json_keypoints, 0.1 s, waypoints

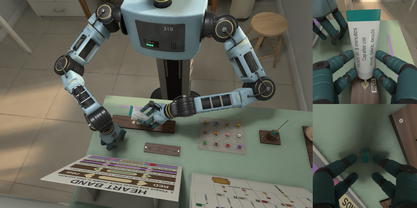R 498 -138 34, 2 -2 -100, -92 39 -3, 25, tips 19 -21 131, 19 21 131, -19 21 131, -19 -21 131. L 381 -28 83, 8 -81 -57, -99 -10 0, 33, tips 19 24 131, 19 -25 132, -19 -21 131, -19 22 131. Base. Camera 726 203 862, -46 -22 -86, -26 96 -10
{"right": {"points": [495.8, -135.0, 154.2, 519.0, -146.3, 34.9, 477.1, -128.8, 33.7], "thumb": [18.6, -20.8, 131.3], "index": [18.6, 20.8, 130.7], "middle": [-18.6, 20.7, 130.9], "ring": [-18.6, -20.6, 130.9]}, "left": {"points": [371.2, 69.9, 151.7, 355.2, -30.5, 82.7, 407.5, -25.1, 82.8], "thumb": [18.7, 24.0, 130.9], "index": [18.6, -24.8, 131.6], "middle": [-18.6, -21.0, 130.8], "ring": [-18.6, 22.2, 131.1]}, "base": [0.0, 0.0, 0.000]}

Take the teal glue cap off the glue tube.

{"right": {"points": [453.4, -167.2, 194.2, 471.3, -180.3, 74.7, 438.5, -159.2, 73.9], "thumb": [18.6, -17.8, 131.3], "index": [18.6, 17.8, 130.7], "middle": [-18.6, 17.7, 130.9], "ring": [-18.6, -17.7, 130.9]}, "left": {"points": [373.8, 68.5, 141.6, 365.5, -31.2, 72.9, 402.1, -27.3, 72.6], "thumb": [18.7, 21.8, 130.4], "index": [18.6, -19.7, 130.6], "middle": [-18.6, -18.7, 130.2], "ring": [-17.6, 19.1, 130.3]}, "base": [0.5, 0.0, -0.001]}
